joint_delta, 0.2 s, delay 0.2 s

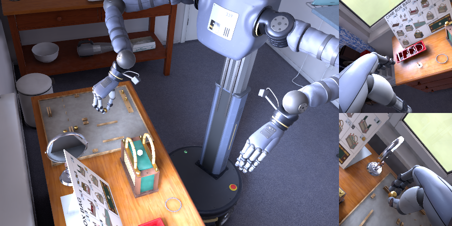R joints 70 41 -93 101 34 -68 83, 583 -175 243, 1 -1 -100, 99 -16 1, 9, tips 15 34 124, 24 58 125, 6 59 125, -10 42 56, -22 42 51. L joints 47 94 -57 117 76 -44 20, 460 420 363, 0 0 -100, -99 17 0, 96, tips 15 12 123, 21 -106 124, 4 -106 125, -13 -107 122, -28 -104 102. Torso joints 900. Base. Camera 1247 684 1202, -58 -46 -67, -68 73 9

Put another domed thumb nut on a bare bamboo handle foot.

R534398499511529450492491t500509498i499495498m500496498r500500500l500500500 L500500500500501500499500 B500500500
